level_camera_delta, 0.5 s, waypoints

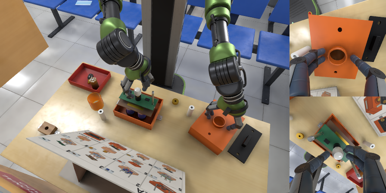R -37 545 405, -6 100 -4, -89 -7 -44, 39, tips 0 -28 145, 12 28 147, -12 28 146. L 277 618 311, -1 100 1, 73 1 -69, 62, tips 0 41 146, 12 -39 147, -12 -39 147. Base. Camera 693, -1 82 57, 100 2 0

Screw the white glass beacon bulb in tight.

R501499501501436500501t500499500i500500500m500500500 L500500500500500500499i500500499m500500500 B500500500
